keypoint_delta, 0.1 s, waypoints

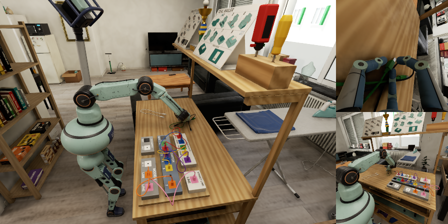R 161 737 1185, 20 57 80, 91 -41 7, 26, tips 0 -21 146, 18 10 146, -17 12 146. Base. Camera 1580, 0 50 87, 100 0 0

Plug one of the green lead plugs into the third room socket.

R501503500506495501489503500t500505499i495497498m505495498 B500501500
